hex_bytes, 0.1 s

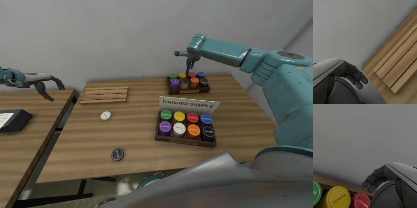R 208 391 591, 1 100 2, 41 -2 91, 68, tips 15 5 124, 21 89 125, 4 88 125. L -500 372 368, 0 100 0, -4 0 -100, 65, tips 15 -7 125, 22 -87 125, 4 -86 125. Base. Head -20 51. Camera 516, 0 78 62, 100 0 0

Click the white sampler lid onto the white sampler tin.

8FA75B8038037FC74749A800800800800800800800800800800800800800800800538800800800800800800800800800800800800800800
